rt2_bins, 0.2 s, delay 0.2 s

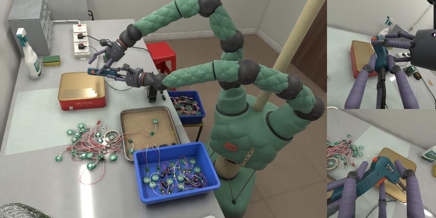R 337 -749 200, 72 -39 -58, 2 -82 57, 70. L 322 -673 194, 14 -98 -16, -53 -21 82, 30. Camera 985 -111 842, -65 -28 -71, -47 88 9

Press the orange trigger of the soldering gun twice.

0 134 132 133 128 128 128 80 128 128 128 128 128 128 214
